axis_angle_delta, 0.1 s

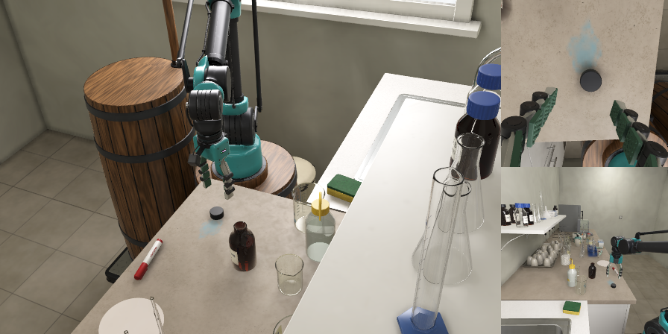R 361 -415 102, 0 0 -100, -97 26 0, 70. Camera 1025 -1399 1055, -39 69 -60, 89 44 -7

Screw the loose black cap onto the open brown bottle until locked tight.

position: -0.8 -0.3 -3.3; gripper: 6.1
